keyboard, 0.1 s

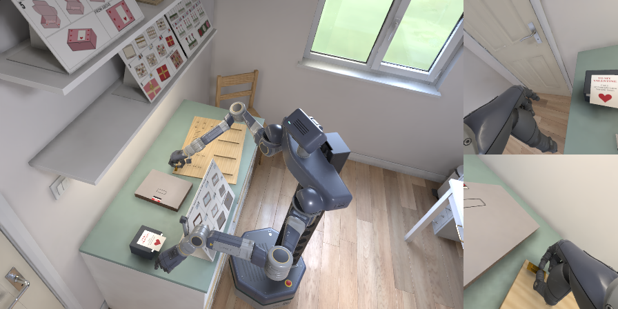R -206 1397 1258, -7 100 1, -99 -7 12, 0, tips 18 36 106, 19 53 108, 7 44 65, -10 41 58, -21 41 53. L -145 1231 578, -6 99 11, 90 1 43, 62, tips 15 6 125, 15 -99 125, 6 -43 74, -9 -40 66, -21 -39 60. Base. Camera 1422, 7 70 71, 100 -9 0

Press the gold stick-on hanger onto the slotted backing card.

R> a3 r7 s9 q3 thumb -1 1 1 index -1 -1 0 middle 0 1 0 ring -1 1 -1 L> x1
